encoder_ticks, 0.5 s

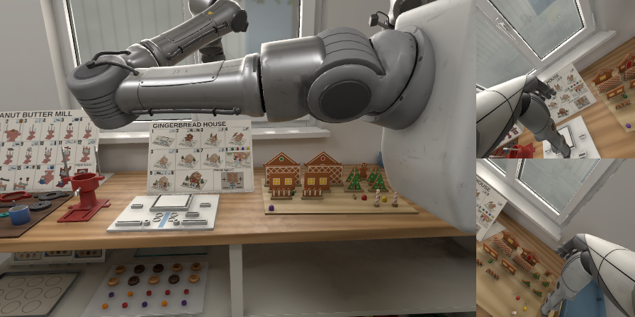R joints 92 53 -53 110 -107 99 -108, 557 -80 1259, 0 0 -100, 100 0 0, 104, tips 9 -10 133, 25 112 135, 7 113 135, -11 113 131. L joints 35 80 -2 129 77 -94 49, 544 399 1247, 0 0 -100, -100 0 0, 104, tips 9 10 133, 25 -112 135, 6 -113 135, -11 -113 131. Torso joints 789. Base. Camera -312 416 1281, 96 -8 -27, -9 -100 -2
3097,2650,1449,3294,830,3180,819,104,9,-10,133,25,112,135,7,113,135,-11,113,131,2450,2962,2024,3519,2919,975,2601,104,9,10,133,25,-112,135,6,-113,135,-11,-113,131,789,0,0,2048

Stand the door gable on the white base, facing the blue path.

3100,2649,1449,3298,831,3183,823,104,9,-10,133,25,112,135,7,113,135,-11,113,131,2444,2965,2031,3522,2922,975,2601,104,9,10,133,25,-112,135,6,-113,135,-11,-113,131,789,30,-37,2096
